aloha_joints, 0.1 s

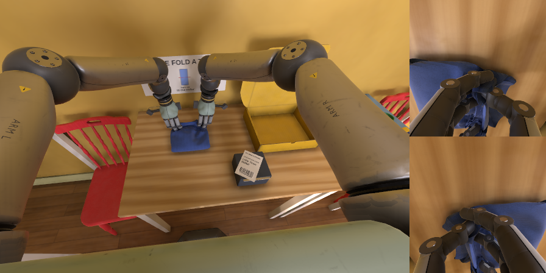R joints 98 4 -128 57 -56 34 -31, 646 -52 42, -7 14 -99, -100 -3 6, 4, tips 0 -12 143, 23 -15 139, 0 10 147, -23 -3 145. L joints 100 8 -128 62 -56 32 -30, 642 81 44, -6 -13 -99, 100 0 -6, 1, tips 0 11 142, 23 12 140, 0 -8 148, -23 0 145. Torso joints 684. Base. Head -6 53. Camera 131 -7 622, 60 -6 -80, -10 -99 0
[1.738, 0.141, -2.229, 1.082, -0.974, 0.553, -0.523, 0.01, 0.000, 0.011, 0.142, 0.023, 0.012, 0.140, 0.000, -0.008, 0.148, -0.023, 0.000, 0.145, 1.716, 0.064, -2.229, 0.999, -0.976, 0.586, -0.543, 0.03, 0.000, -0.012, 0.143, 0.023, -0.015, 0.139, 0.000, 0.010, 0.147, -0.023, -0.003, 0.145, 0.684, 0.000, 0.000, 0.000, -0.101, 0.919]

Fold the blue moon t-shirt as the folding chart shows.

[1.729, 0.156, -2.212, 1.103, -0.976, 0.521, -0.522, 0.00, 0.000, -0.013, 0.128, 0.023, 0.015, 0.139, 0.000, 0.013, 0.138, -0.023, 0.012, 0.138, 1.713, 0.077, -2.218, 1.025, -0.971, 0.556, -0.524, 0.00, 0.000, 0.011, 0.129, 0.023, -0.015, 0.138, 0.000, -0.011, 0.138, -0.023, -0.015, 0.138, 0.686, 0.000, 0.000, 0.000, -0.099, 0.918]
